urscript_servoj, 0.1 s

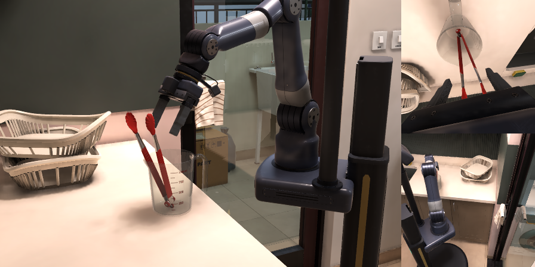R joints -65 22 78 -5 48 9, 311 506 228, 28 45 -85, -86 52 0, 83. Torso joints 521. Camera -166 1475 520, 35 -89 -28, -93 -36 -1
servoj([-1.1427, 0.3846, 1.3632, -0.0917, 0.8333, 0.1573])
rq_move(63)
set_torso([0.521])

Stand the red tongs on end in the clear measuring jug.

servoj([-1.1566, 0.2523, 1.4807, -0.1157, 0.7855, 0.1848])
